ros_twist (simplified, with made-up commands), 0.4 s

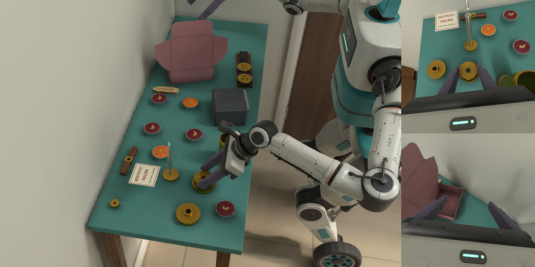R 661 -294 202, 64 29 -71, 42 -91 1, 128. L 545 395 45, 59 -2 -81, -4 -100 0, 55. Base. Camera 469 1165 1025, 8 -69 -72, -99 -12 1

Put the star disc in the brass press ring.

right_twist: {linear: {x: 0.000, y: 0.000, z: 0.000}, angular: {x: 0.00, y: 0.00, z: 0.00}}
right_gripper: {position: 0.128}
left_twist: {linear: {x: -0.002, y: 0.000, z: -0.024}, angular: {x: 0.00, y: 0.00, z: 0.00}}
left_gripper: {position: 0.045}
cmd_vel: {linear: {x: 0.000, y: 0.000}, angular: {z: 0.000}}
